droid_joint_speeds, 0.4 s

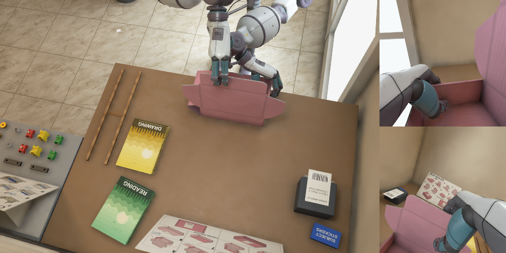R joints 77 18 -66 98 24 -80 67, 775 127 1092, 20 15 -97, 98 5 21, 60, tips 21 18 153, 30 99 155, 5 98 155. L joints 29 13 -28 95 -40 -106 121, 679 276 832, 47 29 -83, 18 -96 -23, 9, tips 24 -45 151, 30 -75 154, 5 -75 154. Torso joints 543. Base. Camera 1433 286 2087, -39 -20 -90, -28 96 -8

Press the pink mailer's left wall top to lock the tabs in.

[0.00, 0.00, 0.00, -0.01, 0.00, 0.00, 0.00, 0.49, 0.000, 0.000, 0.000, 0.000, 0.000, 0.000, 0.000, 0.000, 0.000, -0.09, 0.00, 0.28, 0.30, 0.38, 0.14, -0.28, 0.65, -0.006, 0.048, 0.004, 0.000, -0.038, 0.000, 0.000, -0.040, 0.004, 0.001, 0.000, 0.000, 0.000]
